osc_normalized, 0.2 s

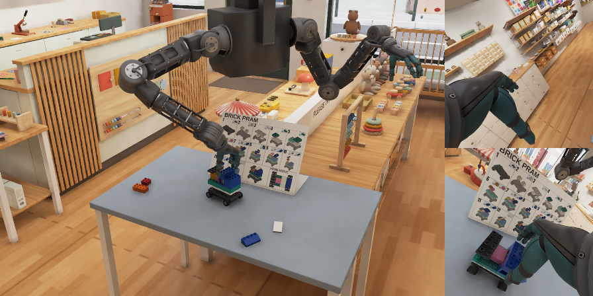R 215 -262 140, -2 -2 -100, -29 96 -1, 79, tips 15 -2 125, 24 92 125, 6 92 125, -10 42 58. L 449 437 466, 34 -1 -94, -94 0 -34, 96, tips 15 12 123, 21 -106 124, 4 -106 125, -13 -107 122. Base. Camera 1546 -1054 959, -78 45 -42, 51 86 -2

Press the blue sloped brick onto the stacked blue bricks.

[0.000, 0.000, 0.042, 0.000, 0.000, 0.000, -0.66, 0.000, 0.013, 0.000, 0.000, -0.006, 0.001, 0.000, -0.006, 0.001, 0.000, -0.004, 0.017, 0.000, 0.000, 0.000, 0.000, 0.000, 0.000, -1.00, 0.000, 0.000, 0.000, 0.000, 0.000, 0.000, 0.000, 0.000, 0.000, 0.000, 0.000, 0.000, 0.000, 0.000, 0.000]
